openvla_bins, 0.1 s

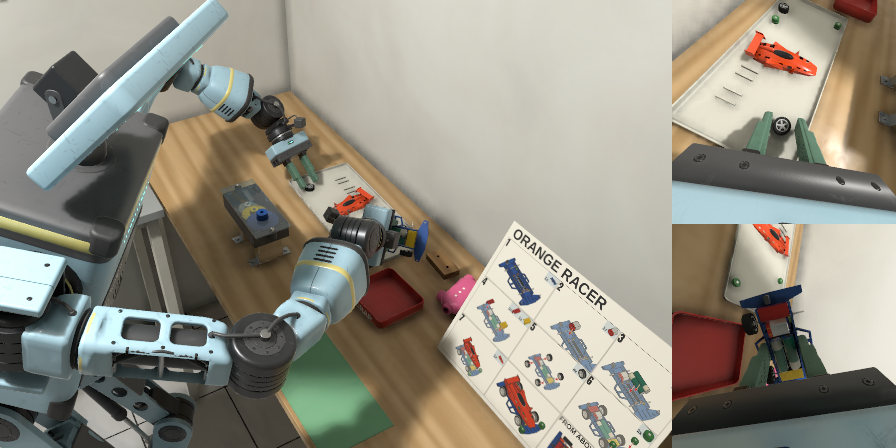R 109 20 1390, 37 -2 93, 22 -97 -10, 39. L -73 -113 1771, 52 86 0, -73 44 -52, 32. Base. Camera 1039, -2 -78 -62

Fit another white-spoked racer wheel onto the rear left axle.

128 128 128 128 128 128 68 128 129 128 128 128 128 75 128 128 128
